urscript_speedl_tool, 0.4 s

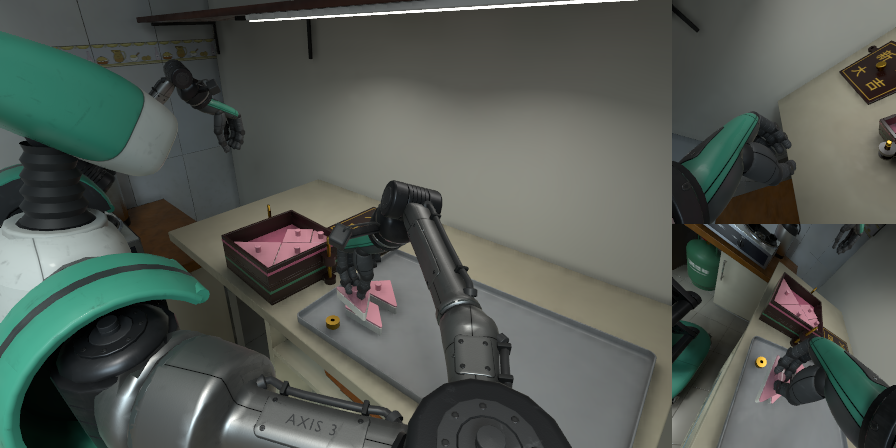R 24 409 548, 0 100 -1, -53 1 85, 5, tips 15 36 124, 24 58 125, 6 55 125, -10 42 58, -22 41 52. L -294 284 1039, 1 100 0, -61 1 -79, 18, tips 15 -30 124, 21 -63 125, 4 -63 125, -12 -64 121, -28 -65 109. Base. Camera 529, -1 46 89, 100 3 0

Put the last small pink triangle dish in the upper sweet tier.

speedl(in_tool([0.025, 0.295, -0.089, 0.01, 0.00, 1.24]), a=5) # right
rq_move(255) # right
set_thumb([0.000, 0.000, 0.000]) # right
set_index([0.000, 0.000, 0.000]) # right
set_middle([0.000, 0.000, 0.000]) # right
set_ring([0.000, 0.000, 0.000]) # right
set_little([0.000, 0.000, 0.000]) # right
speedl(in_tool([-0.002, 0.000, 0.000, 0.00, 0.00, 0.00]), a=5) # left
rq_move(206) # left
set_thumb([0.000, 0.000, 0.000]) # left
set_index([0.000, 0.000, 0.000]) # left
set_middle([0.000, 0.000, 0.000]) # left
set_ring([0.000, 0.000, 0.000]) # left
set_little([0.000, 0.000, 0.000]) # left
set_base([0.000, 0.000, 0.000])
